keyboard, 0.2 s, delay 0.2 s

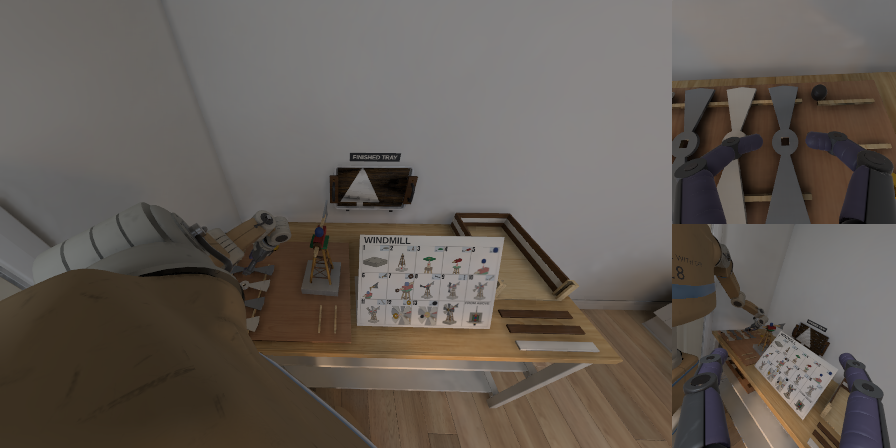R 446 267 -31, -63 7 77, 73 -30 62, 126, tips 0 -74 146, 0 74 147. L -335 670 539, -64 76 2, 2 0 100, 44, tips 0 31 130, 0 -30 131. Base. Head 48 41. Camera 723, 0 66 75, 100 0 0

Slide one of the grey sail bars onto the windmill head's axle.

L> a1 f12 x14 thumb 0 -2 0 index 0 3 0
